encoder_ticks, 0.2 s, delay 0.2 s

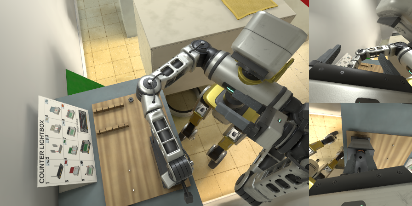R joints 99 6 -97 74 -80 87 -10, 471 27 1039, 0 0 -100, 98 -21 0, 28. L joints 75 2 -1 118 92 -92 161, 297 18 1430, 0 -100 -6, -84 3 -53, 110. Torso joints 464. Base. Camera 576 43 1845, -31 -34 -89, -69 72 -3
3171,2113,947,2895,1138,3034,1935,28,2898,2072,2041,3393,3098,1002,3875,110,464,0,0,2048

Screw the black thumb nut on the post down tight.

3188,2112,923,2897,1160,3017,2529,1,2898,2072,2041,3393,3098,1002,3875,110,464,0,0,2048
